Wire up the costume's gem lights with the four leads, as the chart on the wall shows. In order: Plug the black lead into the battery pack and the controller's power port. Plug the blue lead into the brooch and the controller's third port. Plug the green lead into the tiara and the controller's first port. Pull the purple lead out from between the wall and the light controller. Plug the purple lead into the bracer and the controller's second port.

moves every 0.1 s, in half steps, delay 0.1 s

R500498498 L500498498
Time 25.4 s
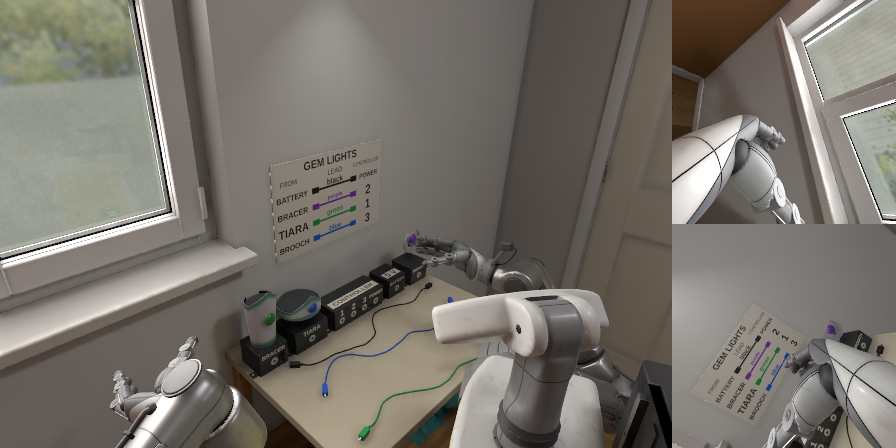C524 R553622489400494506505507600103t509490633i525612635m507613635r489613631e652684423 L425617386471502596586457527104t509510633i525388635m506387635r489387631e428617270

R500496498 L500496498
R501488496e500490500 L503488497e500492500
R503478497e500480500 L503478497e500482500
R503470497e498472500 L503470497e500472500
R500462498e500464500 L500464498e500464500
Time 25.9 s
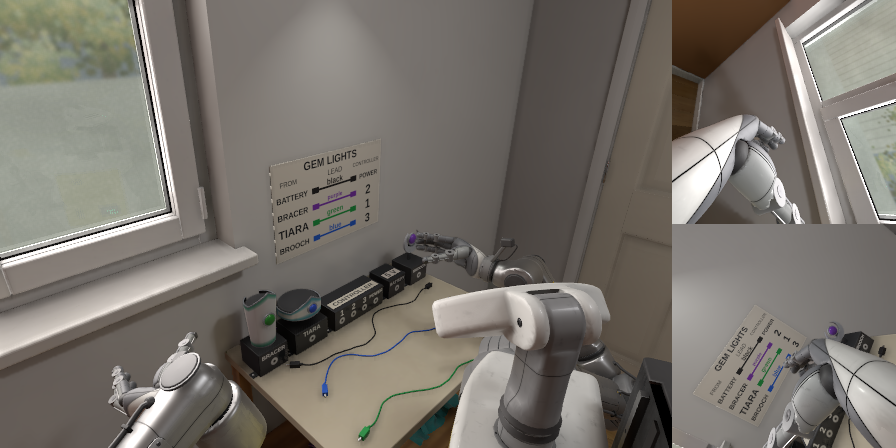C524 R553617489400494506505507600103t509490633i525612635m507613635r489613631e652680423 L425612386471502596586457527104t509510633i525388635m506387635r489387631e428613270

R500454498e500456502 L500454498e500456500
R501448496e502450507 L501448496e500452500
R503446497e504450509 L501446496e500452500
R503452497e500456506 L500452498e500458500
R500460498e498462500 L500460498e500464500
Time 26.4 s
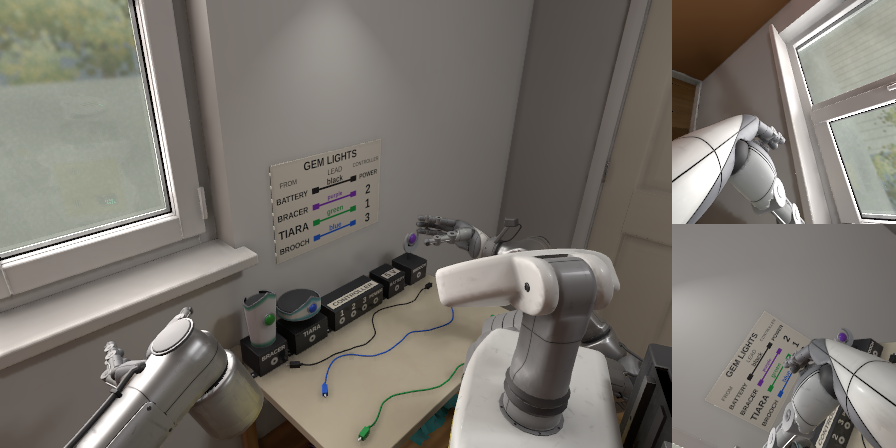C524 R554605489400495506505507600103t509490633i525612635m507613635r489613631e652667424 L425600386471502596586457527104t509510633i525388635m506387635r489387631e429601270

R500456498e498458501 L501458496e500460500
R501456496e498458500 L503458497e500458500
R501458496e500458500 L503458497e500458500
R500460498e500460500 L500460498e500462500
R500456498e500458502 L500456498e500460500
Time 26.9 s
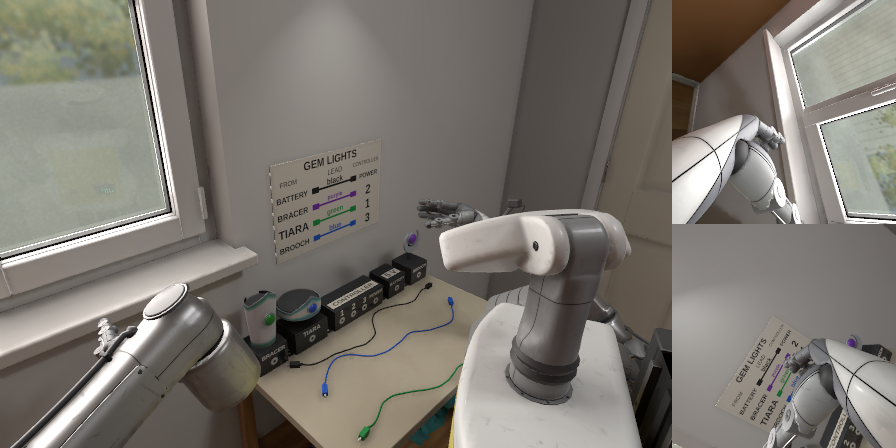C524 R553594489400495506505507600103t509490633i525612635m507613635r489613631e652656424 L425589386471502596586457527104t509510633i525388635m506387635r489387631e428589270

R503454497e500458502 L501454496e500458500
R503456497e500460500 L503456497e500458500
R501458496e498460500 L503460497e500460500
R500454498e500456502 L500456498e500458500
R500454498e500454502 L500454498e500456500
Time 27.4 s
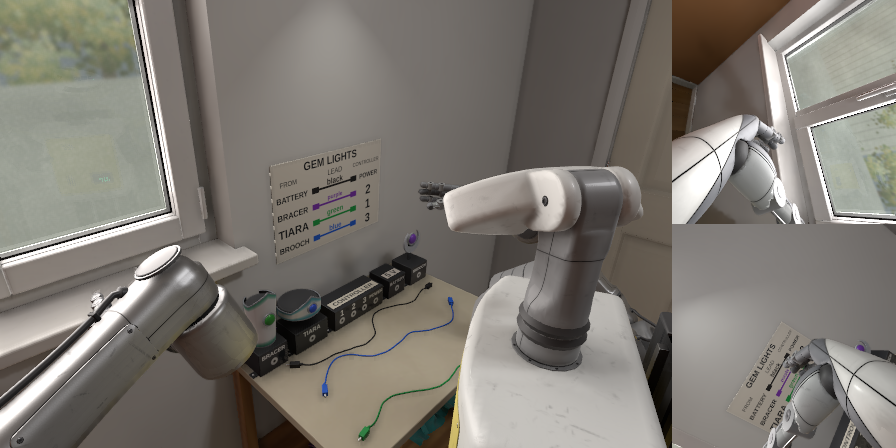C524 R553581489400495506505507600103t509490633i525612635m507613635r489613631e652645424 L425576386471502596586457527104t509510633i525388635m506387635r489387631e428578270

R503454497e500456500 L501454496e500456500
R503456497e500458500 L503456497e500458500
R501458496e500460500 L501458496e500460500
R501458496e500460502 L501458496e500460500
R501460496e498462500 L501460496e500462500
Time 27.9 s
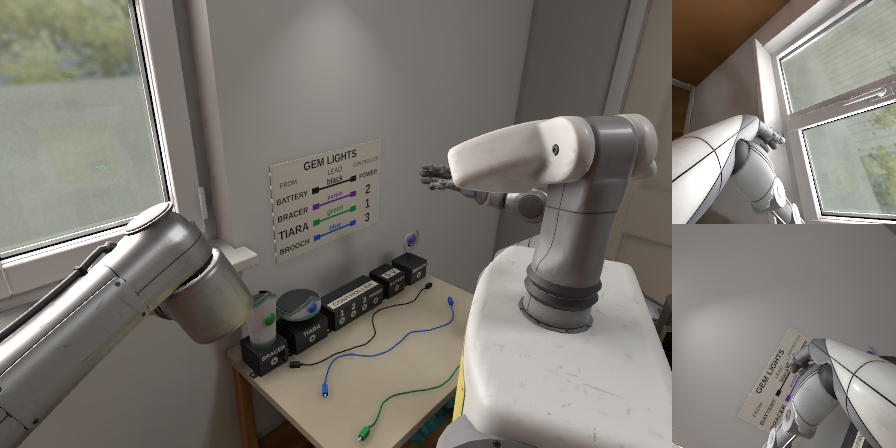C524 R553570489400495506505507600103t509490633i525612635m507613635r489613631e652633424 L425565386471502596586457527104t509510633i525388635m506387635r489387631e429566270

R501456496e500458502 L503458497e500460500
R501456496e500458502 L503458497e500460500
R502458499e500460500 L501458496e500460500
R502464499e497464495 L500464498e500462500
R501470496e496470491 L500470498e500468500
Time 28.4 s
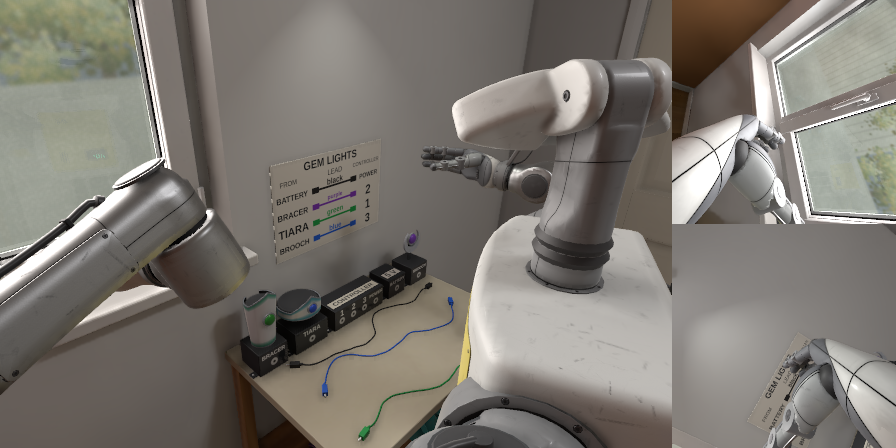C524 R553561489400495506505507600103t509490633i525612635m507613635r489613631e652622424 L425555386471502596586457527104t509510633i525388635m506387635r489387631e428555270

R501480496e497480495 L501480496e500480500
hold
L503496497
hold
hold
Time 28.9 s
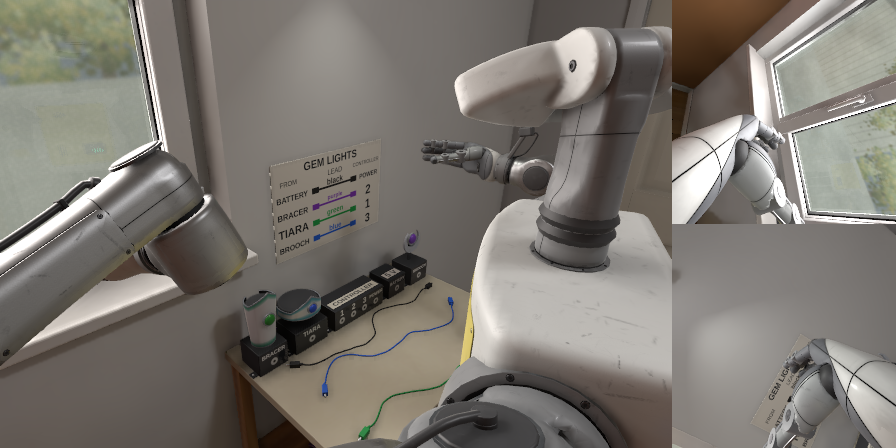C524 R553559489400494506505507600103t509490633i525612635m507613635r489613631e652620423 L425553386471502596586457527104t509510633i525388635m506387635r489387631e428553270

R503496497
hold
R501496496 B498496498
B495487494
B491477489
B487467483
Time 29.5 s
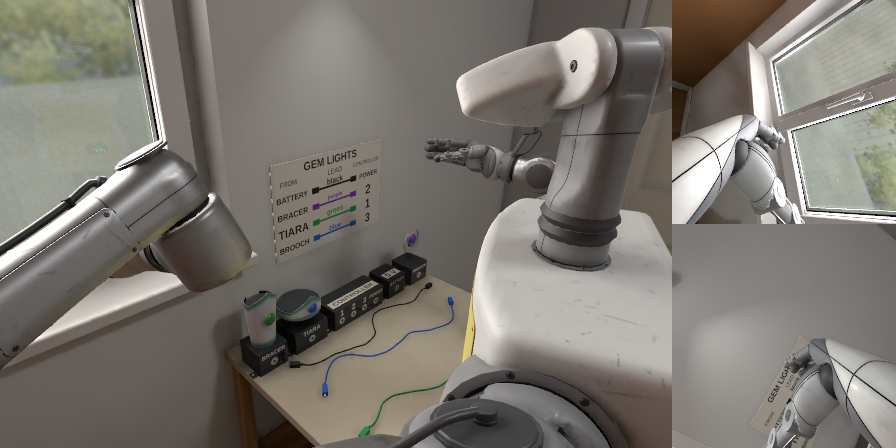C524 R561558493400495508508507599103t509490633i525612635m507613635r489613631e657620425 L431553393474502596587456525104t509510633i525388635m506387635r489387631e431553276

B483458479
B480450475
B478444473
B476440470
B475438469
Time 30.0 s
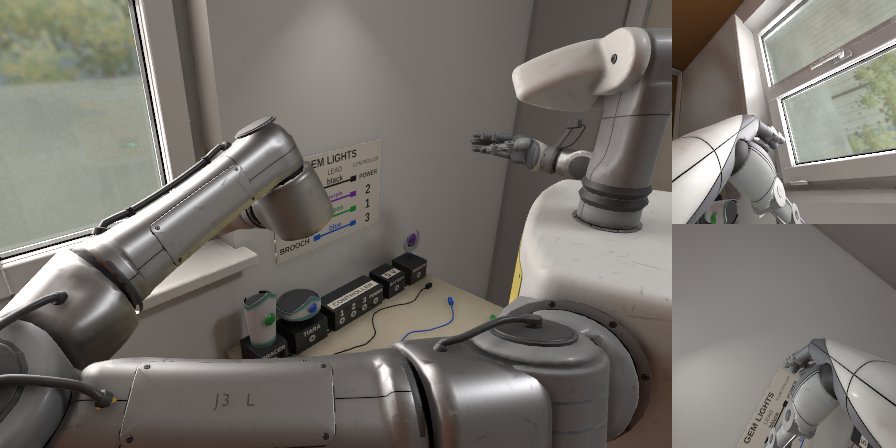C524 R601558515402495518518507598103t509490633i525612635m507613635r489613631e687620436 L461553428484502599589457516104t509510633i525388635m506387635r489387631e448553309

L502498499 B475438469
B476440470
B477444471
B479449474
B482455478
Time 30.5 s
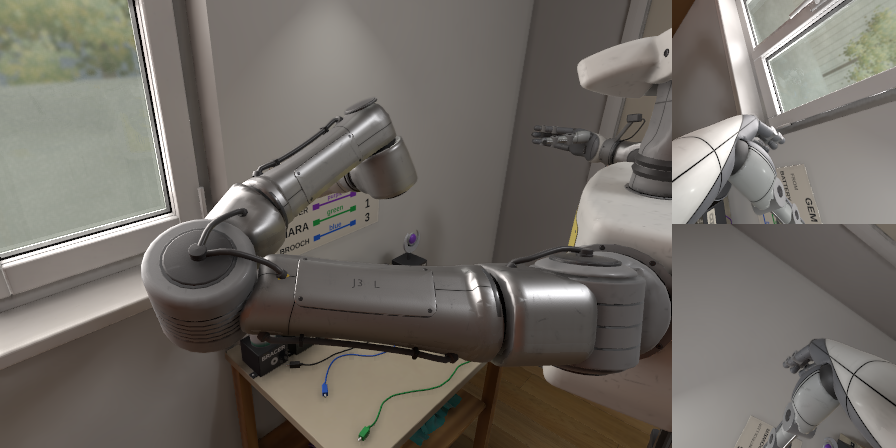C524 R641559532404494528527507596103t509490633i525612635m507613635r489613631e722620445 L493553459493503600590457507104t509510633i525388635m506387635r489387631e470553345

B486463482
B490473486
B494484492
hold
hold
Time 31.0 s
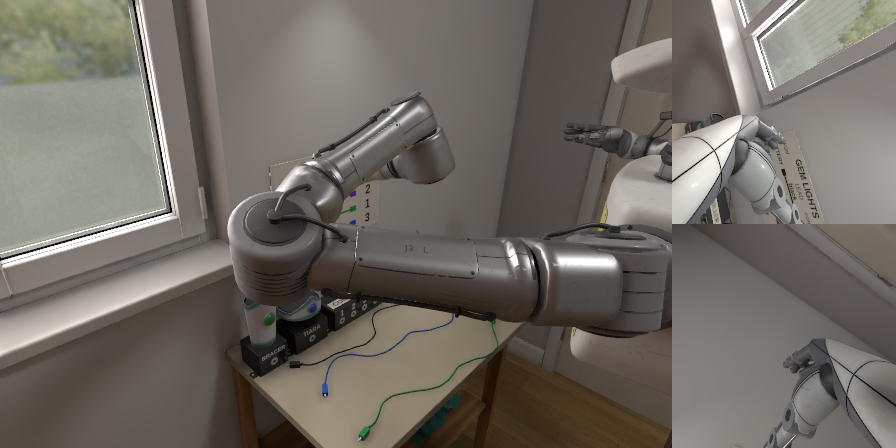C524 R659559538405494532531507595103t509490633i525612635m507613635r489613631e736620448 L508553472497503600590457504104t509510633i525388635m506387635r489387631e480553358

hold
hold
hold
hold
hold
